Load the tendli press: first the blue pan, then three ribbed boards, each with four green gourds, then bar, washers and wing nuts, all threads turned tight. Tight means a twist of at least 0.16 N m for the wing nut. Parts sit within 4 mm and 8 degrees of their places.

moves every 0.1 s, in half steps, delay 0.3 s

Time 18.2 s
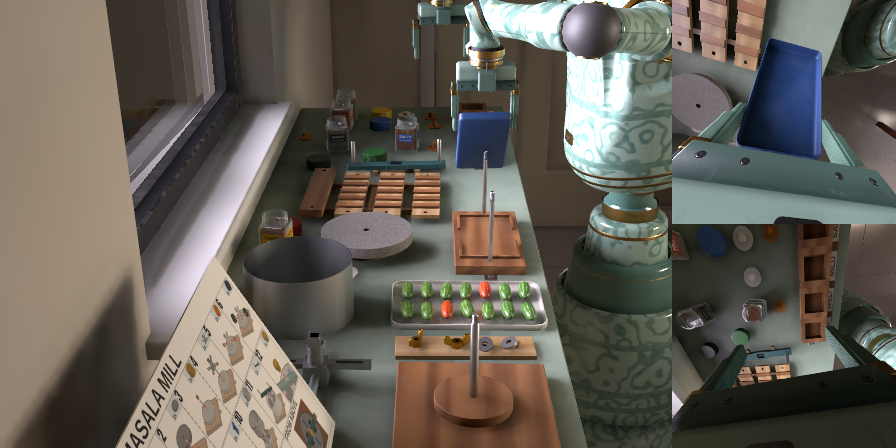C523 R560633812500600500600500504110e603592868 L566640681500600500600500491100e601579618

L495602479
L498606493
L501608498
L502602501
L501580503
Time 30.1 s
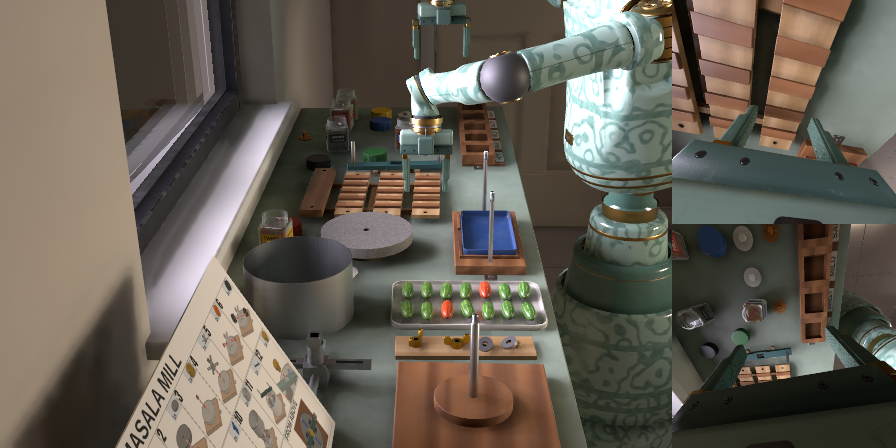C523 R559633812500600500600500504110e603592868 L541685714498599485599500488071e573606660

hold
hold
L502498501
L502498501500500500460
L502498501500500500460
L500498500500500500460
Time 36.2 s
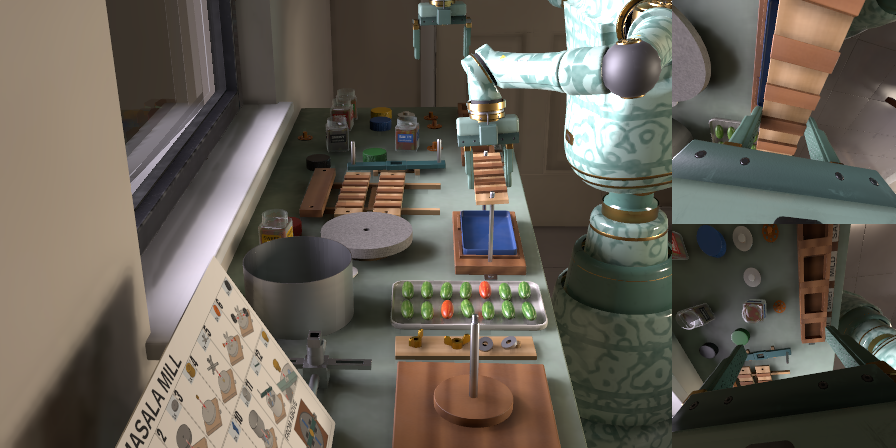C523 R560633812500600500600500504110e603592868 L566658653506599486599493490058e613592609

L500506500
L500512500
L502514501
hold
L500502500
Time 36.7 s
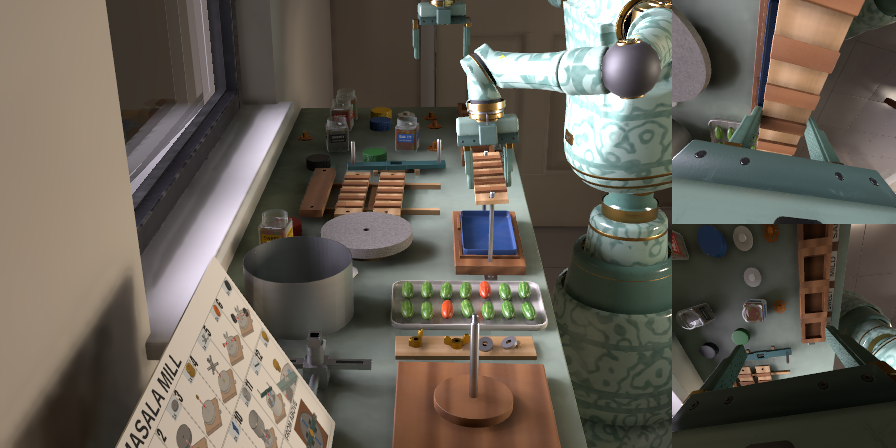C523 R560633812500600500600500504110e603592868 L566658653506599486599493490058e613592609

hold
hold
L502516501502500507500
L503534499503500514500
L503550499
L501556498
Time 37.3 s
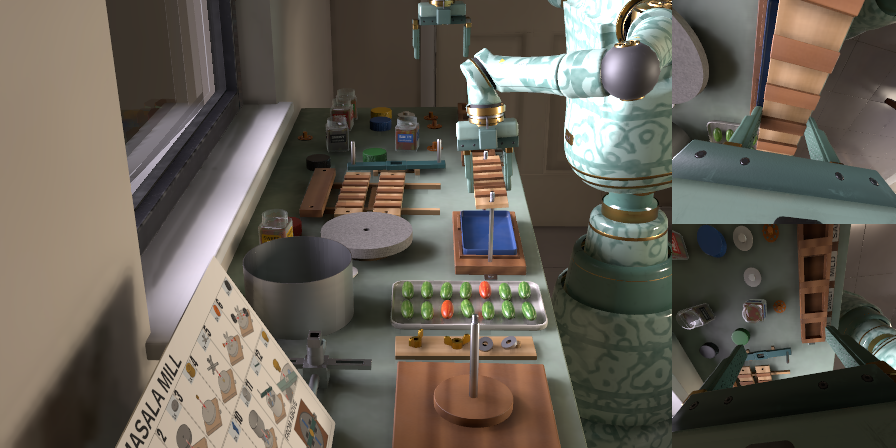C523 R560633812500600500600500504110e603592868 L566660653506599486599493490058e613592609

L500562500
L500560500
L502552501
L502542501501498503500
L501532503
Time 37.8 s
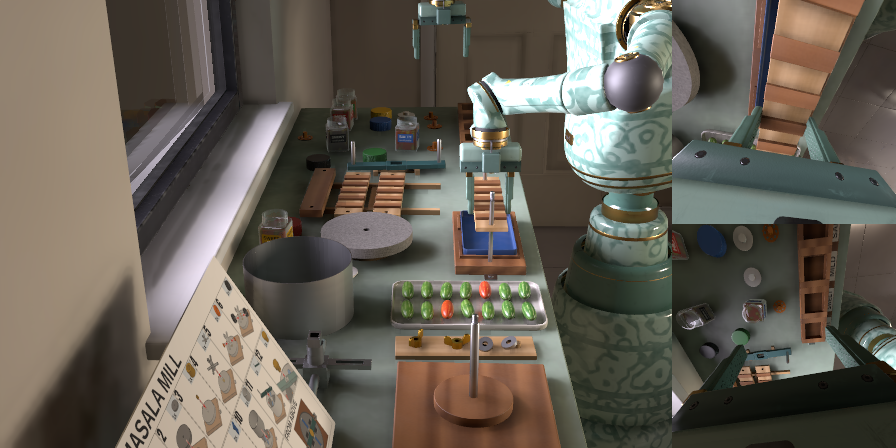C523 R559633812500600500600500504110e603592868 L566673652500599487599499490058e614598609

L500522500
L500512500
hold
L502500501500500500500
hold
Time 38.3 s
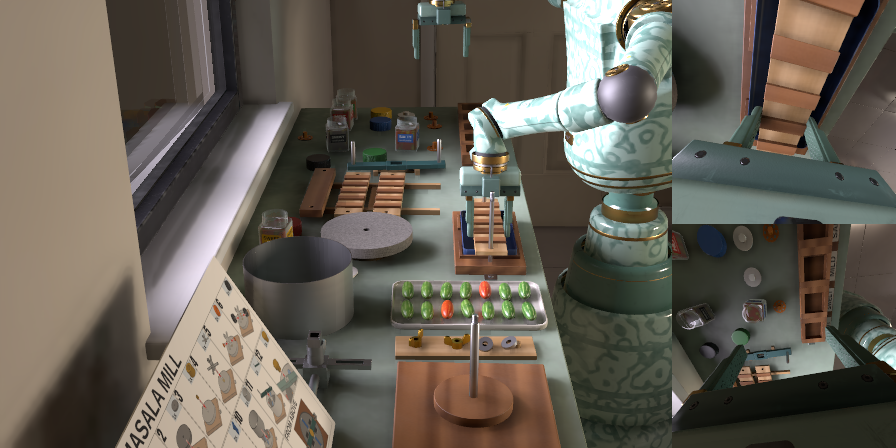C523 R560633812500600500600500504110e603592868 L566684653499599488600500490058e613602610

L502500501500500500513
hold
hold
L500498500
hold
hold
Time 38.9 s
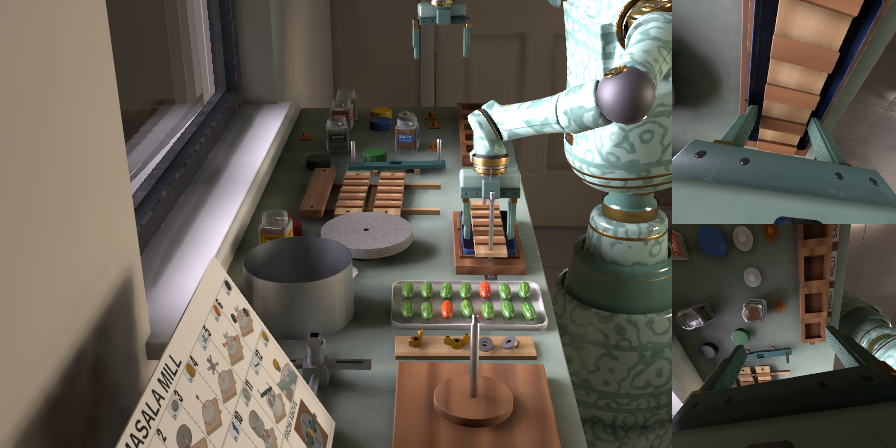C523 R560633812500600500600500504110e603592868 L566685653499599487600499490071e613603610

hold
L500480500
L502458501e504476495
L502428501
L503406499
L503392493
L505394482500498500490
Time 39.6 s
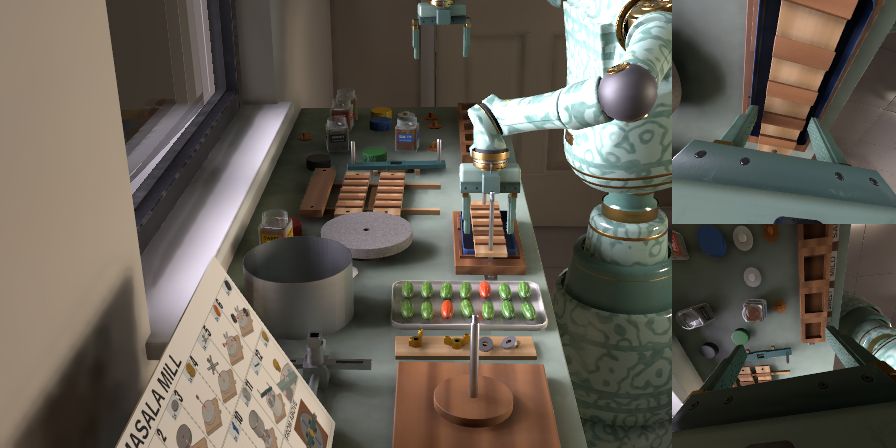C523 R559633812500600500600500504110e603592868 L566680653499599487600500490071e613600610

L509406467500488500500
L512424453502472501500
L512446447504450501500
L513464445506432502500
L513478439506422502500
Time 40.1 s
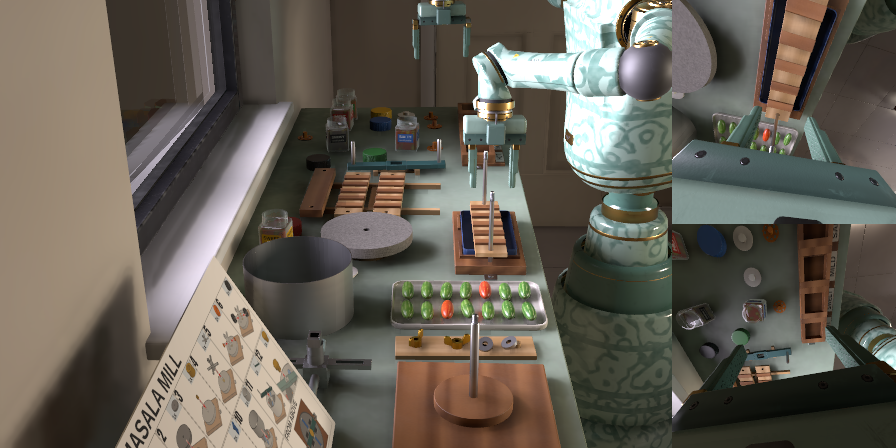C523 R560633812500600500600500504110e603592868 L567655649499599488600500494061e620591606

L513486432505422504500
L515494427505422504500
L515502427505422504500
L514510430505422504500
L512518436505424504500
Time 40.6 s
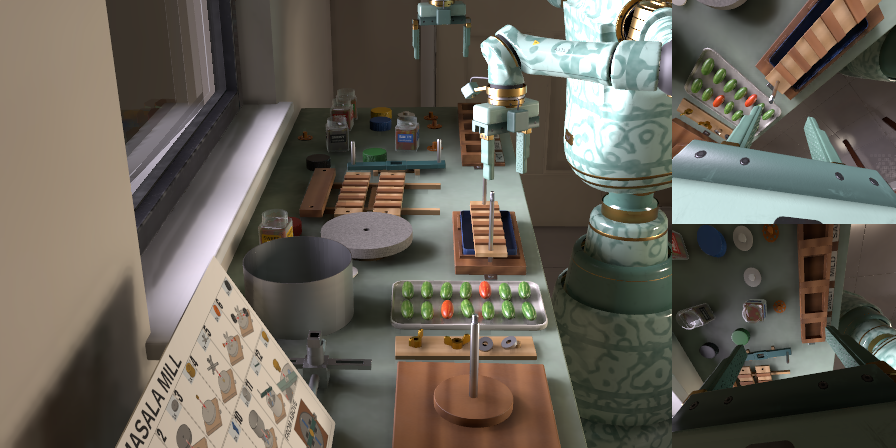C523 R559633812500600500600500504110e603592868 L570646634502600493586502550061e633590603

L512526442505426504500
L509538448505434504500
L509562454503458503500
L507588460
L504602474
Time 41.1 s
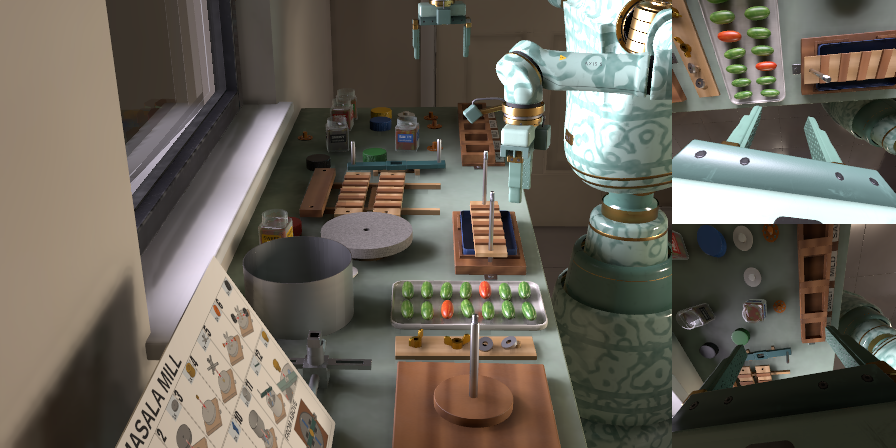C523 R560633812500600500600500504110e603592868 L573649616501600499533501594061e644593602

L502602490
L500582500
L499556502
L501528503
hold
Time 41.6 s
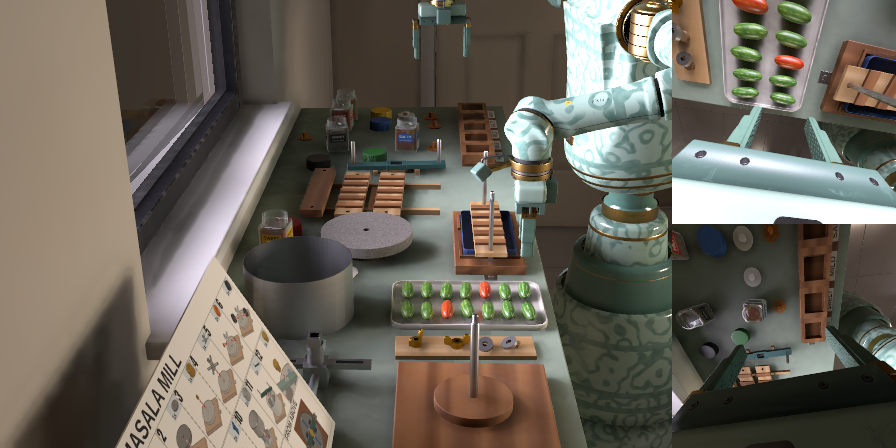C523 R560633812500600500600500504110e603592868 L575672608500600500515500599061e644595602

hold
L500498500
hold
hold
hold
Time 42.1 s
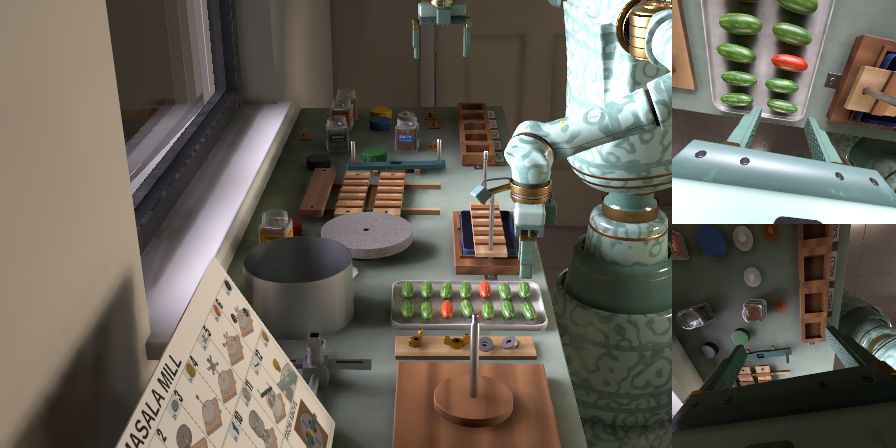C523 R560633812500600500600500504110e603592868 L575679608500600500516501599061e642595602

L498498499
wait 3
L503516499
L505530498502502501500
L505540498
L503540499
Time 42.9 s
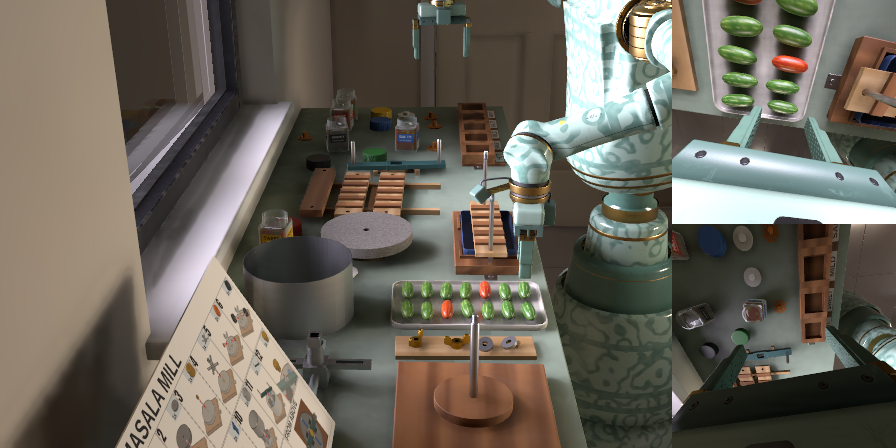C523 R560633812500600500600500504110e603592868 L575679607500600499516501599061e642595602

L503534499
L500524500500500500500
L500512500
hold
hold
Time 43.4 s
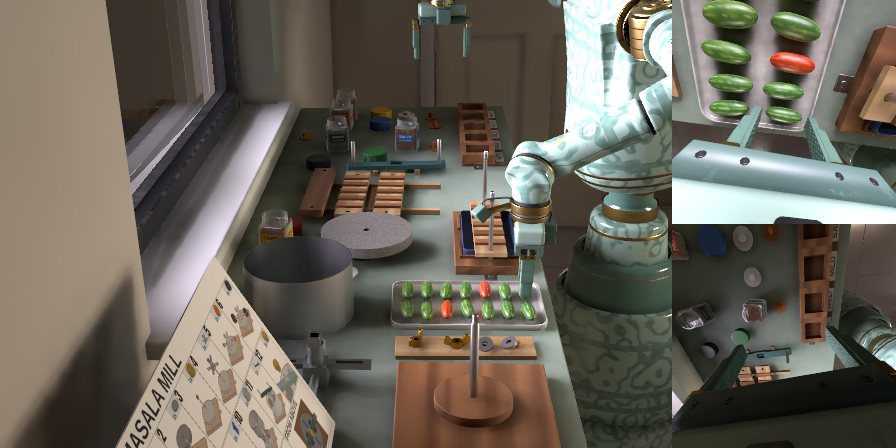C523 R560633812500600500600500504110e603592868 L576688607500600500517500599061e639597602

L502498501500500500497
hold
hold
L500500500500500500497
hold
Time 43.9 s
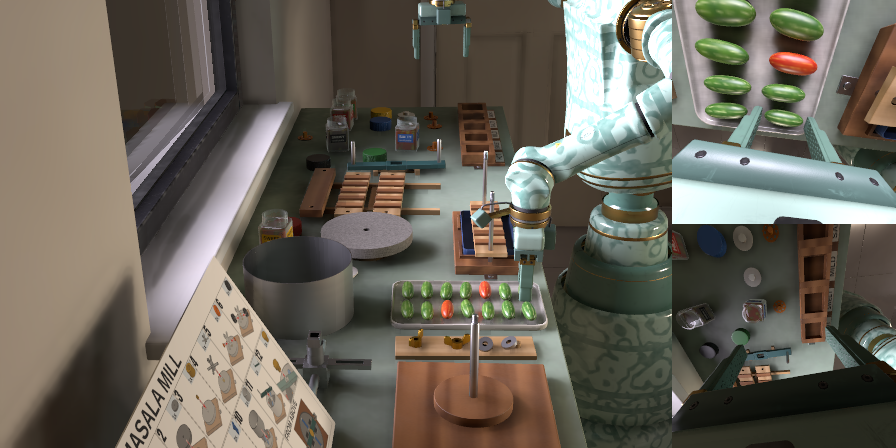C523 R560633812500600500600500504110e603592868 L576690607500600500517500599059e638597602

L502500501500500500497
hold
hold
L501498498500500500497
hold
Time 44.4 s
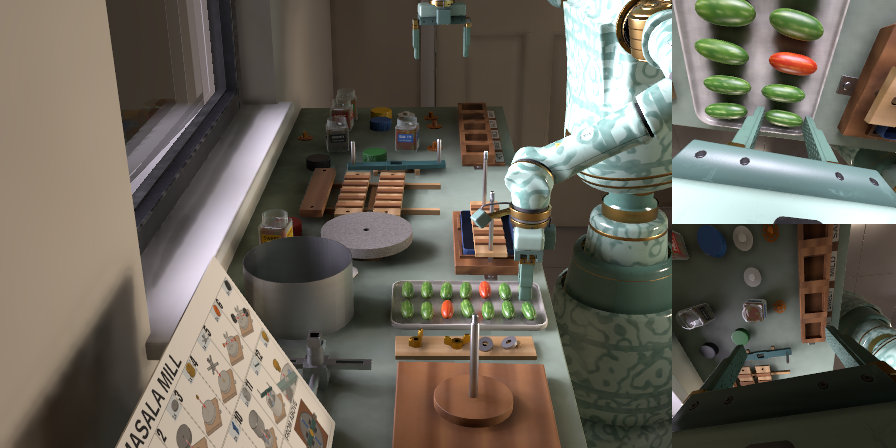C523 R560633812500600500600500504110e603592868 L576690607500600500517500599053e638597602

hold
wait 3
L502480501
L502454501
L500422500
L500400500
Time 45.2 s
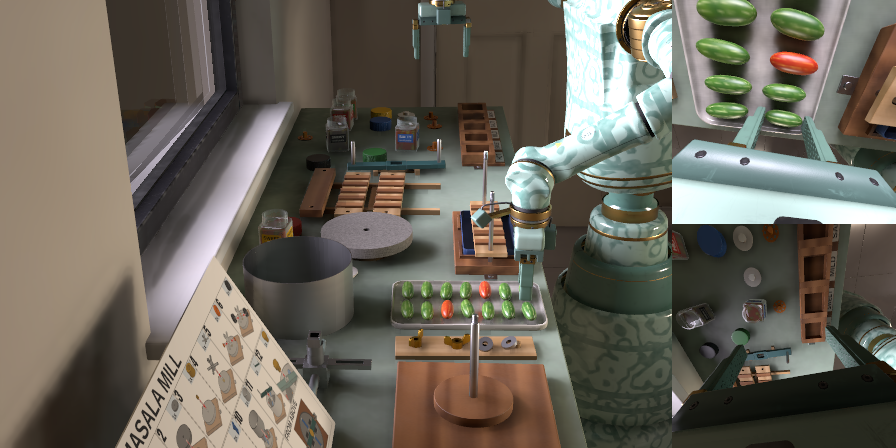C523 R560633812500600500600500504110e603592868 L576690607500600500517500599052e638597602

L500388500
L500384504
L497388520
L493396536499506497500
L489424545499532497500
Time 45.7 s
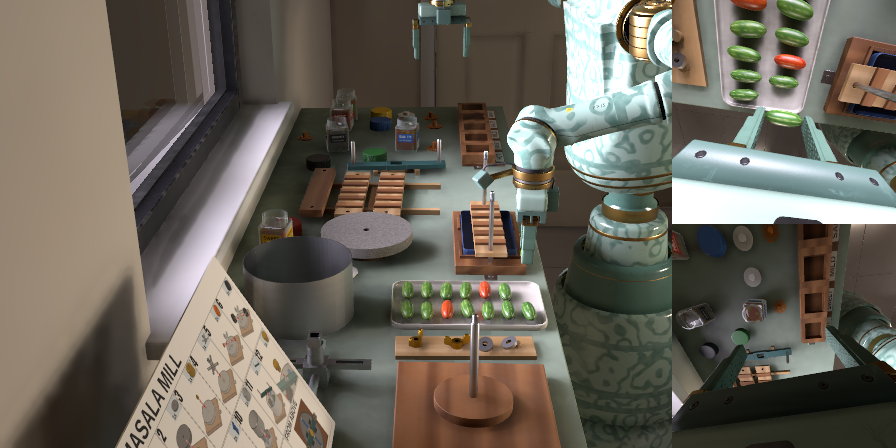C523 R560633812500600500600500504110e603592868 L576669607499600501517500599052e646594602

L488452547500562500500
L487470551500578500500
L487478555500582500500
L484486563500582500500
L482492568500580500500
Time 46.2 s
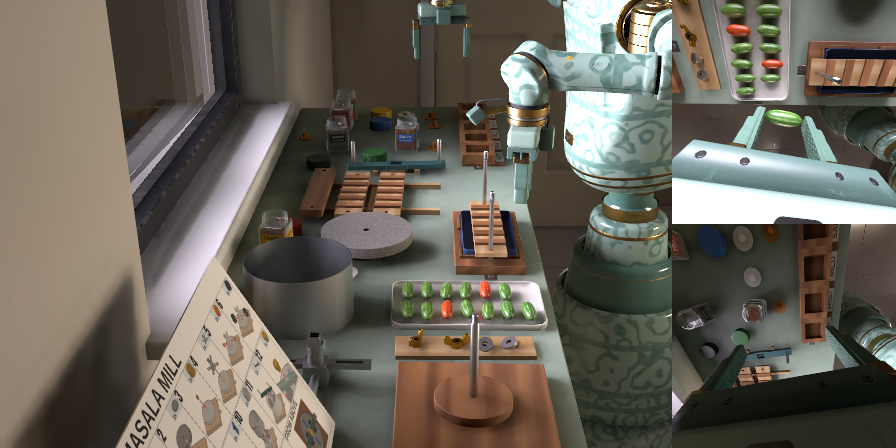C523 R559633812500600500600500504110e603592868 L573647616500600500538500593052e645592602

L482498570500580500500e452492503
L484502569500580500500
L484508563500580500500
L487524555500576500500
L489554545500552500500
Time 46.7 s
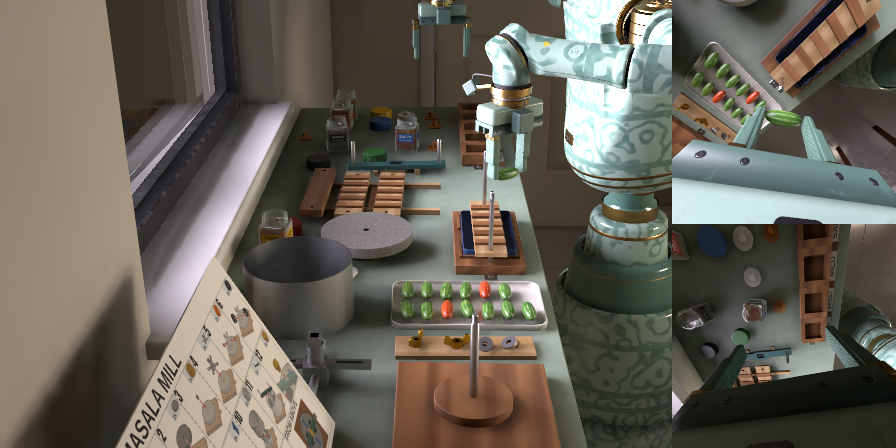C523 R560633812500600500600500504110e603592868 L569644630500600500587500549052e635592602

L491582535502524501500
L495602519
L498604506
L500586500
L503560499
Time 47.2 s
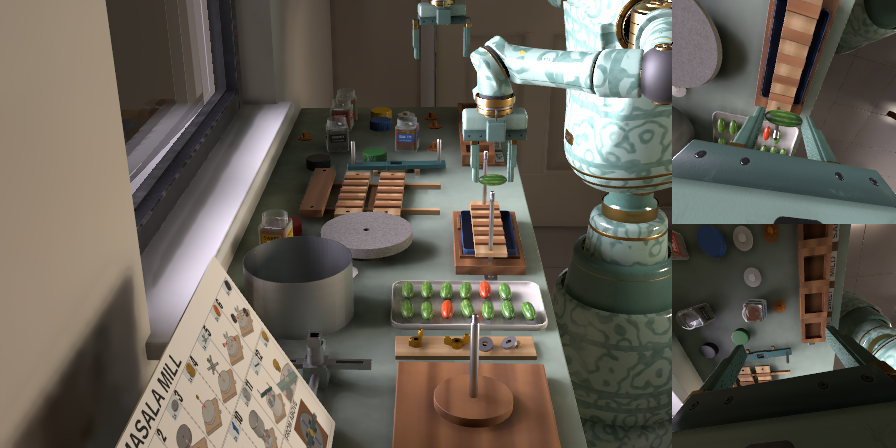C523 R560633812500600500600500504110e603592868 L566652645501600500600499491052e625594605

L502530501
L500510500500500500500
hold
hold
L502512501499498502500
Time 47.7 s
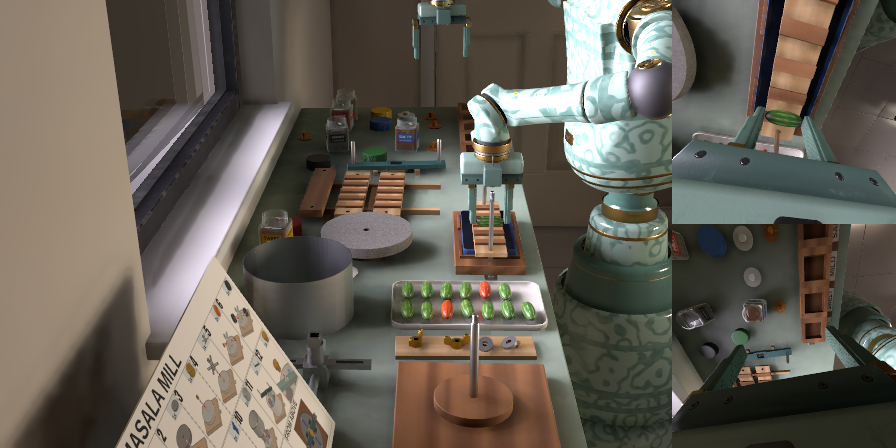C523 R559633812500600500600500504110e603592868 L565674646501600501600499490052e622599606

L504526501
L504530501
L502526501
hold
hold
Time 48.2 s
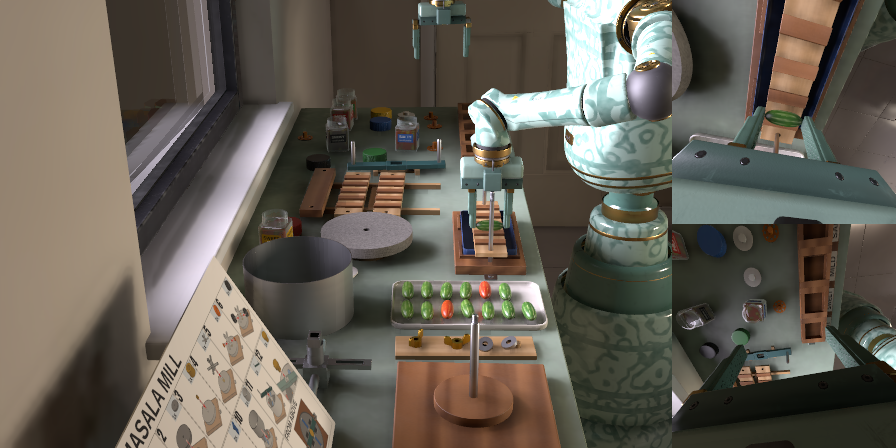C523 R560633812500600500600500504110e603592868 L565677647501600500600499491052e622600606

hold
L501500498497500501509
hold
L502500501500500500500
hold
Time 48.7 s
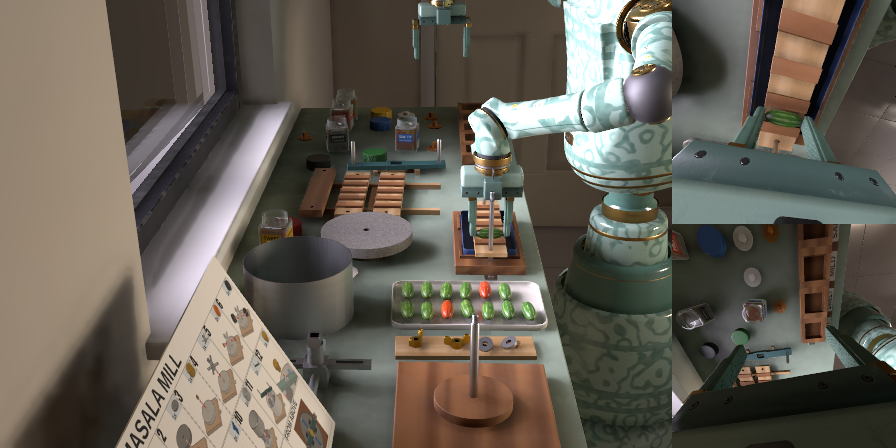C523 R560633812500600500600500504110e603592868 L566680647501600500600500491052e622601606

hold
hold
L500482500
L500460500
L500430500e511474494
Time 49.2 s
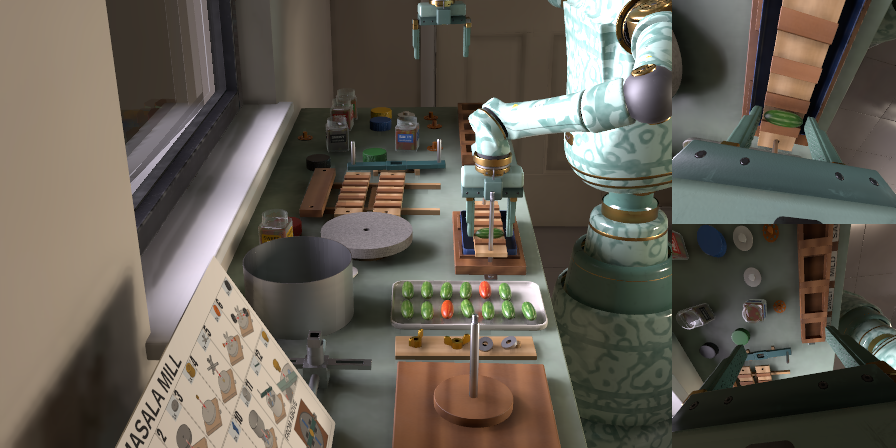C523 R560633812500600500600500504110e603592868 L566680647500600500600500491061e622602606

L501410498e514466492
L498400489
L493400478500496500500
L489416468500480500500
L484438459501460498500
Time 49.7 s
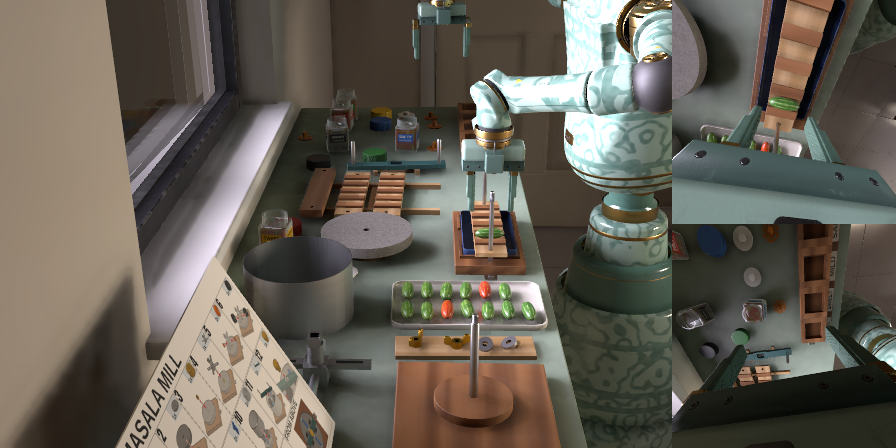C523 R560633812500600500600500504110e603591868 L565665646500600500600500491061e624597605

L481460456501442498500
L479472453500430500500
L479482449500424500500
L477488444500424500500
L476498441500426500500
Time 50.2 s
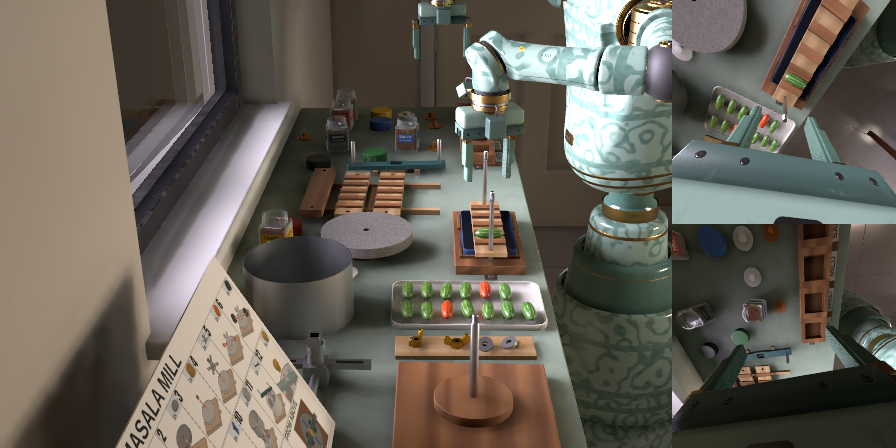C523 R560633812500600500600500504110e603592868 L562648638500600500599500517061e627592604

L476504441500426500500
L477512444500424500500
L478518451500426500500
L481528454500432500500
L482540457500442500500e488502504
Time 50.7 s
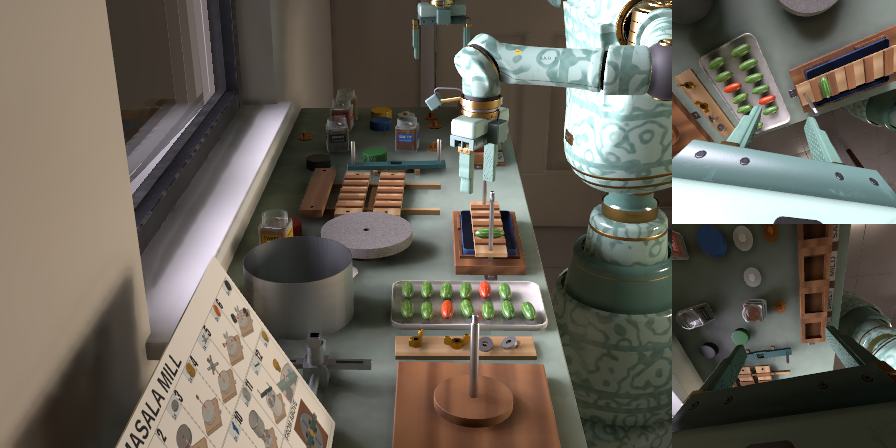C523 R560633812500600500600500504110e603592868 L555646622500600500560500580061e626591604

L485566462499464502500e483508504
L486588471499486502500
L492600482
L497598492
L501578498
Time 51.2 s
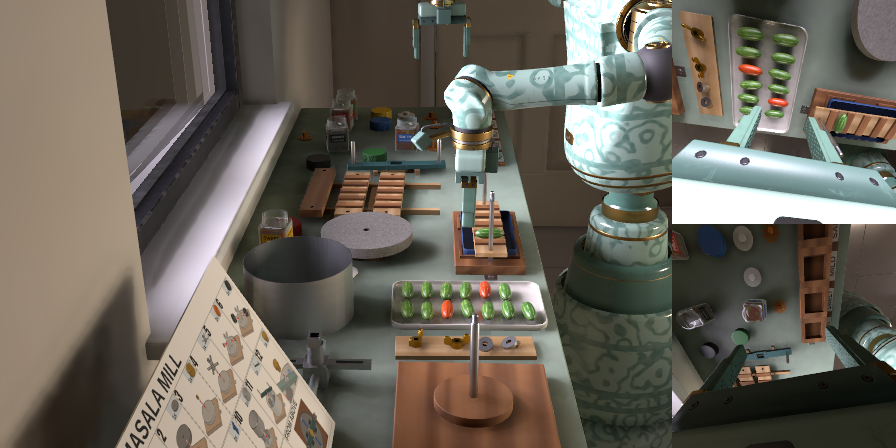C523 R560633812500600500600500504110e603591868 L550659611500600500516500599061e623592605

L501552503
L501526503
hold
hold
hold
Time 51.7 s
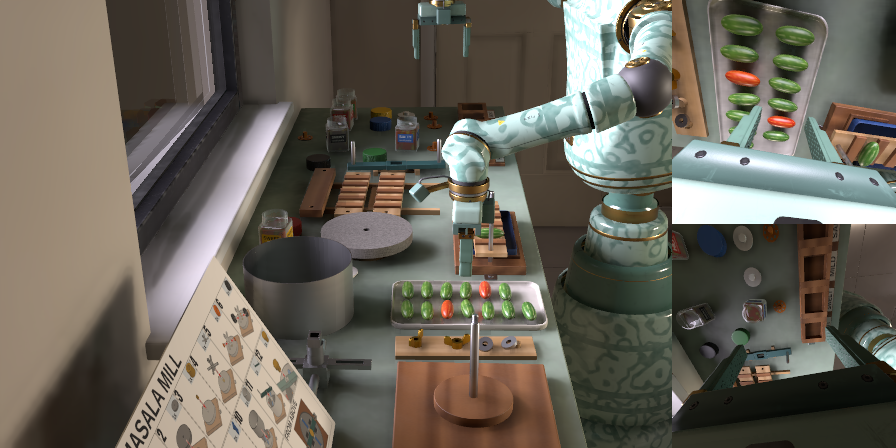C523 R559633812500600500600500504110e603592868 L550678609500600500516500599061e619599607

hold
L500516500500504500500
L500532500500508500500
L500542500
L500542500502504501500
L501536498
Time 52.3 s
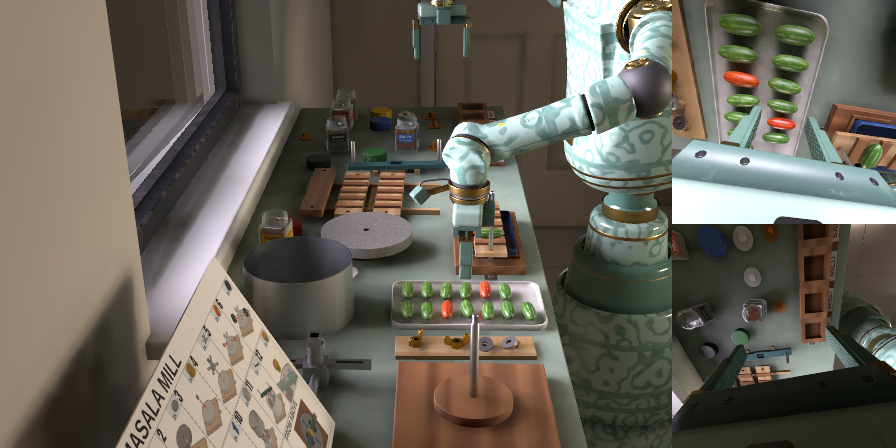C523 R560633812500600500600500504110e603592868 L550680609500600500517500599061e618600607

L500524500500502500500
L502512501
hold
hold
hold
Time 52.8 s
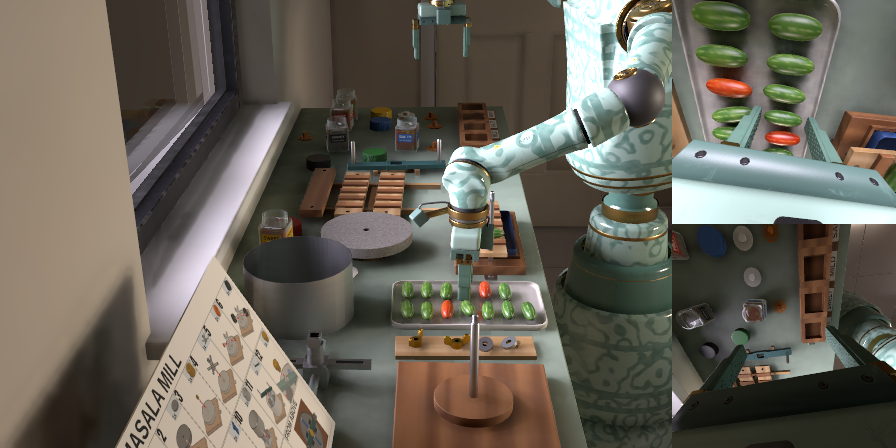C523 R560633812500600500600500504110e603592868 L550690609500600501521499598061e616604609

L500500500500500500497
hold
L500500500500500500497
hold
L500498500500500500497
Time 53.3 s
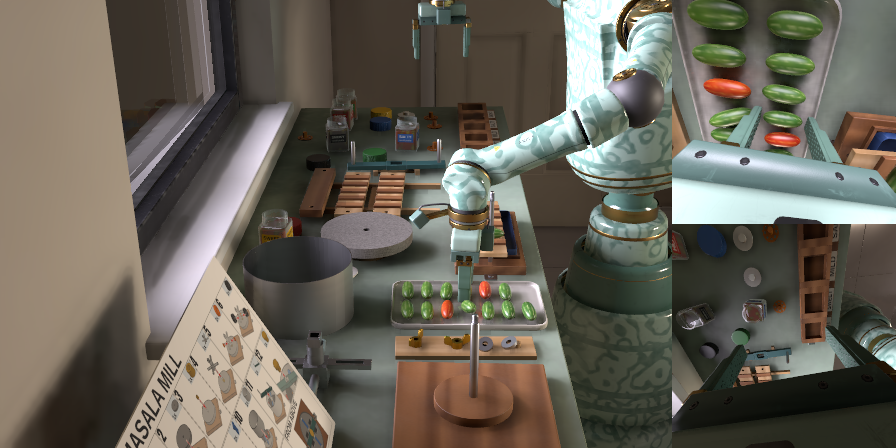C523 R560633812500600500600500504110e603592868 L550690609500600500521500598058e616604609

hold
L500498500500500500497
hold
hold
hold
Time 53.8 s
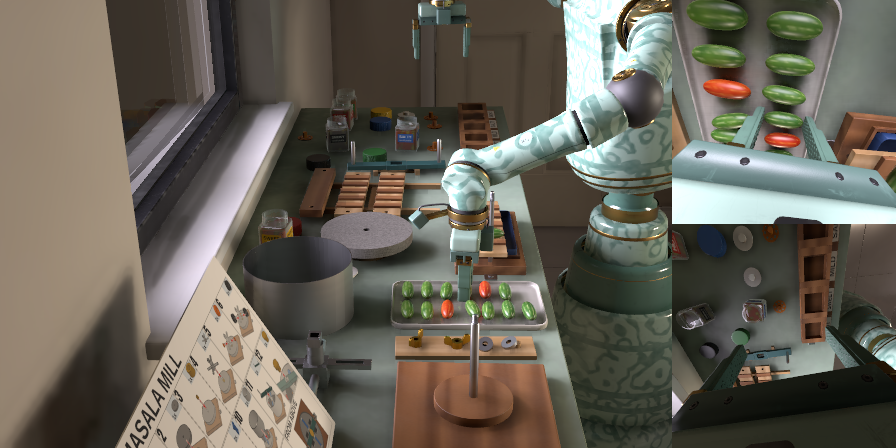C523 R560633812500600500600500504110e603592868 L550690609500600500521500598053e615604609

L502500501499500502497
hold
hold
hold
hold
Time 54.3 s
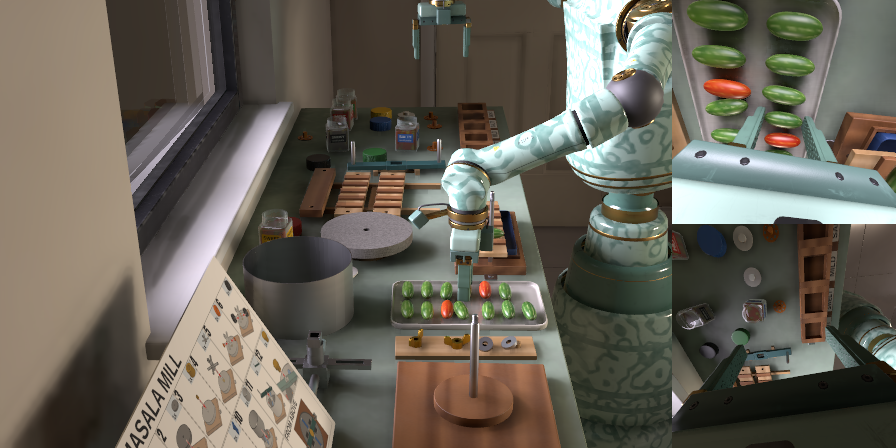C523 R559633812500600500600500504110e603592868 L550690609500600500521500598052e616604609

hold
hold
L500480500
L500456500
L500424500
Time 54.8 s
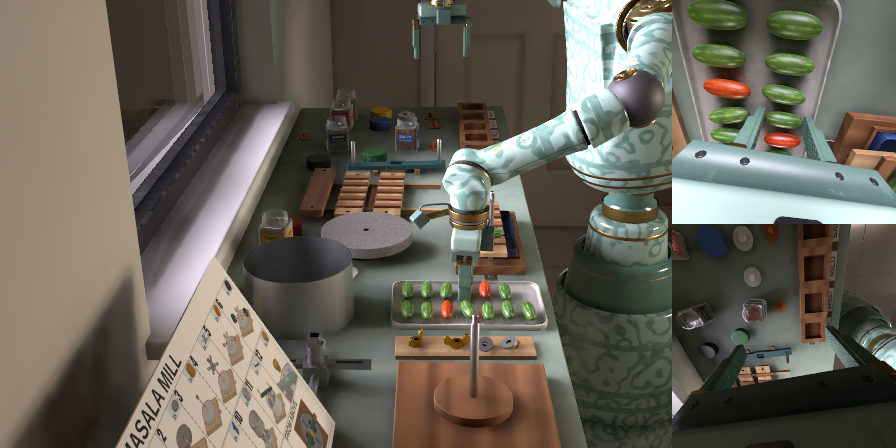C523 R560633812500600500600500504110e603592868 L550690609499600500521500598051e616604609

L503402499
L503388499e521460489
L505386504
L508388518
L514396531501504498500
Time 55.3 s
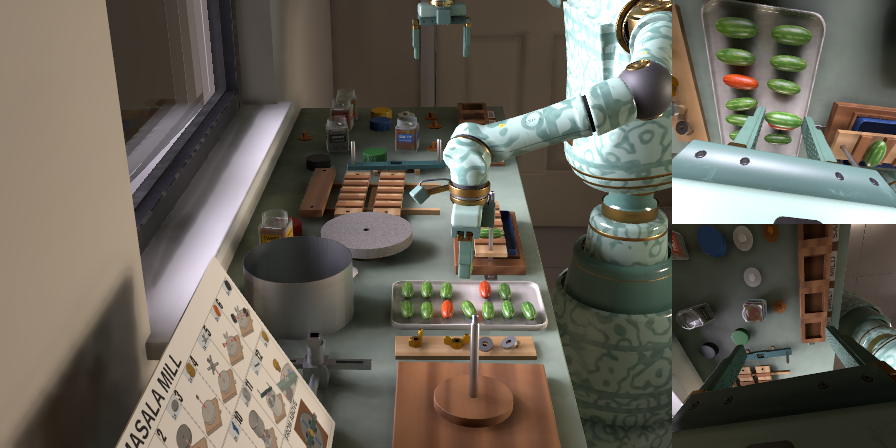C523 R560633812500600500600500504110e603592868 L550676609499600500521500598051e620599607

L518416543501528498500
L520440555499554497500
L522462564498570499500
L526476572500578500500
L529488580501580498500
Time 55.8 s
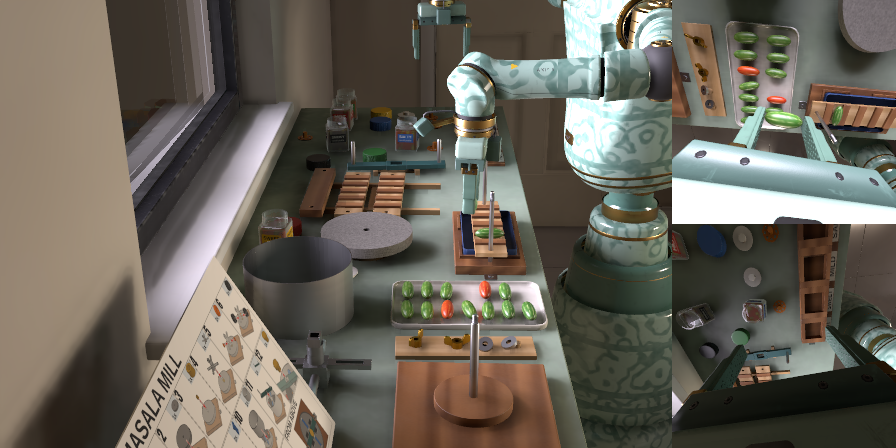C523 R560633812500600500600500504110e603592868 L551651613499600500524500597051e625591605

L531496585499580497500
L531504587500580500500
L530510582500580500500e485498505
L527520575500580500500e480500507
L522532564500576500500
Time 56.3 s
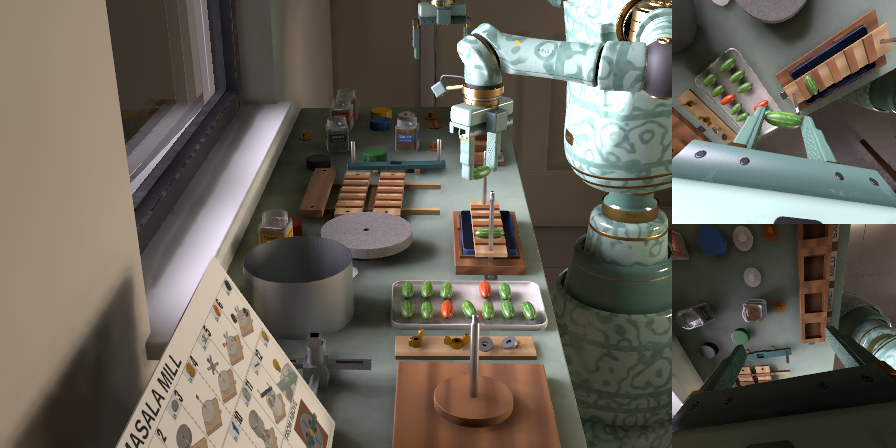C523 R560633812500600500600500504110e603591868 L558644634500600500582500557051e625591605

L521556557501554498500
L517576550501528498500
L512594535502510501500
L506600517
L502584505
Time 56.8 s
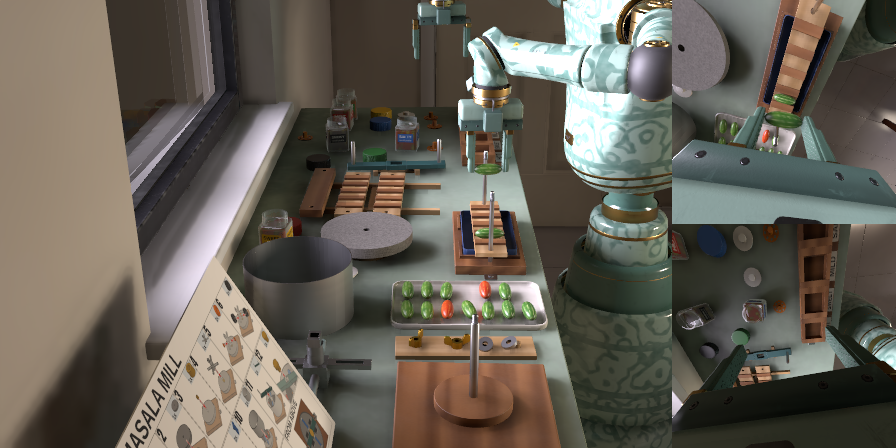C523 R560633812500600500600500504110e603592868 L564649651500600499600500498051e621593606

L500556500
L500528500
hold
hold
hold
